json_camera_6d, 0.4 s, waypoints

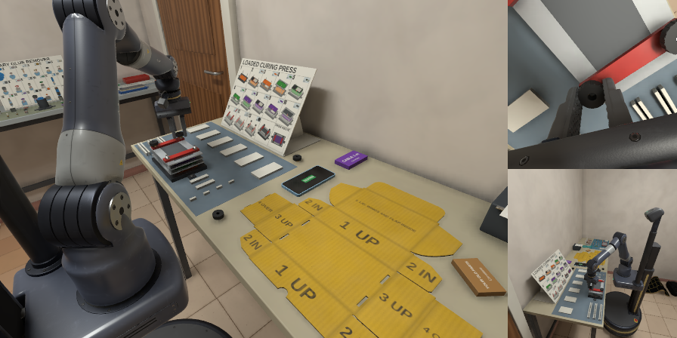R -264 -125 952, 8 86 51, -96 21 -20, 26. Base. Camera 445, -7 -86 -51
{"arm": {"position": [-0.264, -0.125, 0.952], "rotation": [0.281, 0.474, -0.834, -0.957, 0.208, -0.204], "gripper": 0.026}, "base": [0.000, 0.000, 0.000]}

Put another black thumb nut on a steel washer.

{"arm": {"position": [-0.265, -0.125, 0.954], "rotation": [0.276, 0.475, -0.836, -0.958, 0.205, -0.199], "gripper": 0.041}, "base": [0.000, 0.000, 0.000]}
